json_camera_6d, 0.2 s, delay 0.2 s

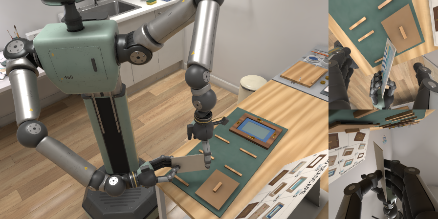R 42 216 971, 94 -27 20, -33 -66 68, 0, tips 0 -9 144, 23 5 147, 0 5 147, -23 5 147. L 137 147 944, 5 76 64, 21 62 -75, 125, tips 0 72 145, 23 -71 146, 0 -70 146, -23 -71 146. Base. Camera 904, -6 -77 -63
{"right": {"position": [0.042, 0.216, 0.971], "rotation": [0.050, 0.706, 0.707, -0.327, -0.657, 0.679], "gripper": 0.000, "thumb": [0.000, -0.009, 0.144], "index": [0.023, 0.005, 0.147], "middle": [0.000, 0.005, 0.147], "ring": [-0.023, 0.005, 0.147]}, "left": {"position": [0.137, 0.147, 0.944], "rotation": [0.977, -0.172, 0.129, 0.209, 0.622, -0.755], "gripper": 0.125, "thumb": [0.000, 0.072, 0.145], "index": [0.023, -0.071, 0.146], "middle": [0.000, -0.070, 0.146], "ring": [-0.023, -0.071, 0.146]}, "base": [0.000, 0.000, 0.000]}

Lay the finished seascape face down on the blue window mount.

{"right": {"position": [0.041, 0.217, 0.971], "rotation": [0.182, 0.983, 0.034, -0.229, 0.009, 0.973], "gripper": 0.000, "thumb": [0.000, 0.000, 0.140], "index": [0.023, 0.000, 0.144], "middle": [0.000, 0.000, 0.145], "ring": [-0.023, 0.000, 0.145]}, "left": {"position": [0.136, 0.147, 0.944], "rotation": [0.977, -0.172, 0.129, 0.209, 0.622, -0.755], "gripper": 0.124, "thumb": [0.000, 0.072, 0.145], "index": [0.023, -0.071, 0.146], "middle": [0.000, -0.070, 0.147], "ring": [-0.023, -0.071, 0.146]}, "base": [0.000, 0.000, 0.000]}
